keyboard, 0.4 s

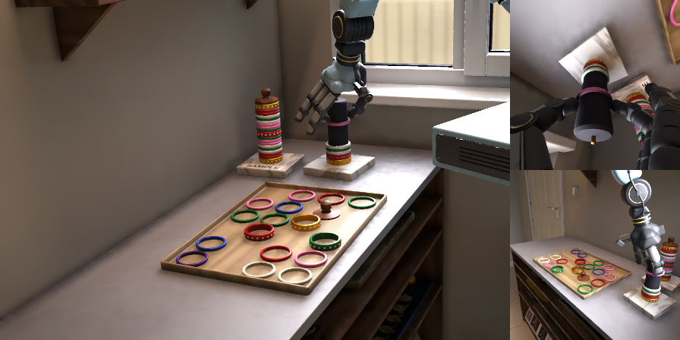R 189 514 1868, -13 93 34, -94 0 -35, 51, tips 0 -39 163, 30 95 176, 0 36 166, -30 102 173. Camera 671, -3 33 94, 100 8 0

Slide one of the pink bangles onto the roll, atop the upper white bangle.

> f20 i7 j3 x15
